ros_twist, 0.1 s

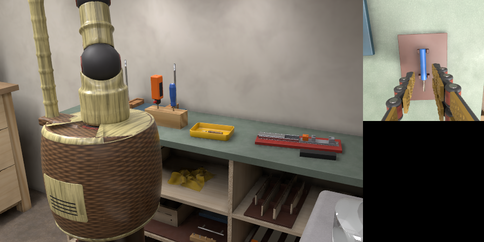R 482 464 896, 0 -1 -100, -100 0 0, 30. Base. Camera -848 -811 1398, 81 48 -33, 50 -86 -2

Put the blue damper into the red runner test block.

twist: {linear: {x: -0.005, y: 0.000, z: -0.024}, angular: {x: -0.01, y: 0.04, z: 0.01}}
gripper: {position: 0.030}
cmd_vel: {linear: {x: 0.000, y: 0.000}, angular: {z: 0.00}}
